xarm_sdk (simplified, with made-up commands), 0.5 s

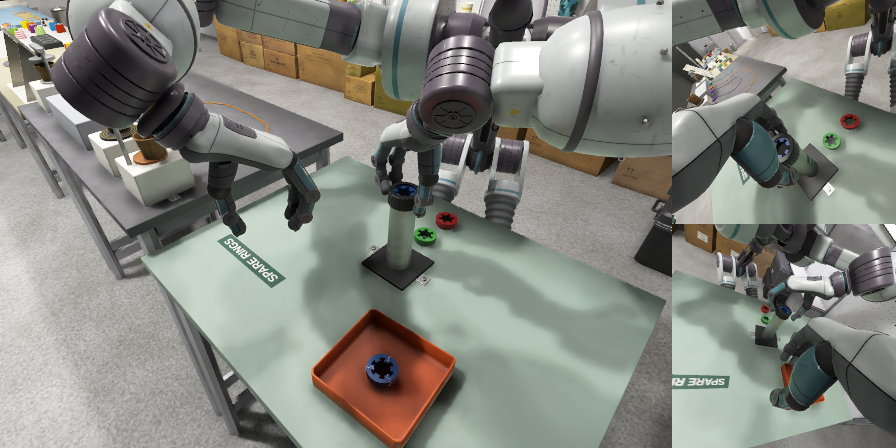R 677 -260 217, 0 0 -100, -64 76 0, 56, tips 22 19 153, 30 96 155, 6 96 155. L 479 -102 170, 0 2 -100, 68 73 1, 63, tips 21 -16 153, 30 -100 155, 6 -99 154. Camera 1043 6 544, -73 -31 -61, -38 93 -3
right.set_servo_cartesian([676.7, -259.9, 216.6, 179.9, -0.1, -139.9])
right.set_gripper_position(402)
right.move_thumb(21.8, 19.4, 153.3)
right.move_index(30.1, 96.0, 154.5)
right.move_middle(5.9, 96.1, 154.7)
left.set_servo_cartesian([478.6, -102.4, 169.8, 179.5, -0.8, 136.9])
left.set_gripper_position(450)
left.move_thumb(21.2, -16.2, 153.2)
left.move_index(29.6, -99.9, 154.9)
left.move_middle(5.8, -99.4, 154.3)

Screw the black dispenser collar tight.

right.set_servo_cartesian([676.6, -260.4, 215.8, 179.9, -0.2, -139.8])
right.set_gripper_position(406)
right.move_thumb(21.8, 19.5, 153.3)
right.move_index(30.1, 96.1, 154.5)
right.move_middle(5.9, 96.5, 154.7)
left.set_servo_cartesian([478.2, -103.7, 170.9, 180.0, -0.2, 180.5])
left.set_gripper_position(377)
left.move_thumb(21.2, -22.8, 153.2)
left.move_index(29.6, -93.2, 154.9)
left.move_middle(5.8, -92.9, 154.3)
